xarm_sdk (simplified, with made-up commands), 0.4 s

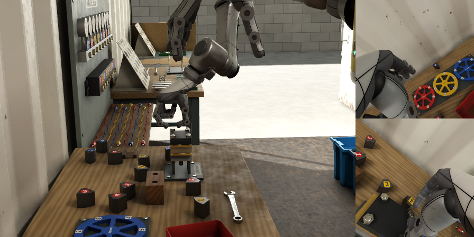R 571 -254 980, 0 -1 -100, 100 3 0, 10, tips 17 32 122, 18 70 124, 6 47 80, -11 44 71. L 499 342 1266, 0 0 -100, -100 0 0, 104, tips 9 10 133, 25 -112 135, 6 -113 135, -11 -113 131. Base. Camera 571 1071 1349, -1 -97 -25, -100 2 -2
right.set_servo_cartesian([571.2, -253.8, 980.1, -179.7, 0.4, 91.5])
right.set_gripper_position(79)
right.move_thumb(16.7, 32.5, 122.1)
right.move_index(18.1, 69.6, 124.0)
right.move_middle(6.4, 46.9, 80.1)
right.move_ring(-10.7, 43.6, 71.1)
left.set_servo_cartesian([498.6, 341.8, 1266.1, 179.9, 0.0, -89.9])
left.set_gripper_position(850)
left.move_thumb(8.8, 9.9, 133.1)
left.move_index(24.9, -112.5, 134.8)
left.move_middle(6.5, -112.6, 135.3)
left.move_ring(-11.4, -113.1, 131.3)
base.move(0.0, 0.0, 0.0)

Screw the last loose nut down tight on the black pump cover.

right.set_servo_cartesian([572.8, -254.2, 980.2, -179.8, -0.1, 145.4])
right.set_gripper_position(77)
right.move_thumb(16.6, 32.7, 122.0)
right.move_index(18.1, 69.0, 123.9)
right.move_middle(6.2, 46.6, 80.7)
right.move_ring(-10.7, 43.2, 71.0)
left.set_servo_cartesian([499.1, 341.6, 1265.7, 179.9, 0.1, -89.9])
base.move(-0.1, 0.0, 0.0)
